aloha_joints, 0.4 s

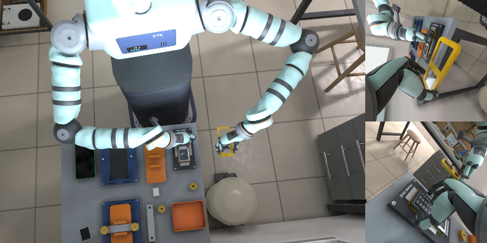R joints 63 30 -68 102 82 -63 11, 395 62 22, 0 0 -100, 8 100 0, 29, tips 13 10 91, 13 68 92, 5 36 63. L joints 45 77 -52 115 102 -39 -56, 473 216 73, 49 -4 -87, 7 100 0, 28, tips 12 -12 104, 12 -67 105, 5 -38 52. Torso joints 232. Camera 621 18 1179, -25 5 -97, 18 98 0
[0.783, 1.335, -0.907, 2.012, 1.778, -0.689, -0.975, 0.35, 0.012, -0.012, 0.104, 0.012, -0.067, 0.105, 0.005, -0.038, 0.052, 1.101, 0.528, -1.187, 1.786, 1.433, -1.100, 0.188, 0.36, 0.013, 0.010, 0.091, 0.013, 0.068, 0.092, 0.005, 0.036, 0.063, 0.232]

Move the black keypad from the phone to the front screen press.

[0.783, 1.335, -0.907, 2.012, 1.778, -0.689, -0.975, 0.17, 0.013, -0.035, 0.100, 0.015, -0.044, 0.100, 0.005, -0.038, 0.052, 1.100, 0.528, -1.187, 1.783, 1.433, -1.099, 0.184, 0.20, 0.013, 0.018, 0.091, 0.014, 0.061, 0.091, 0.005, 0.036, 0.063, 0.232]
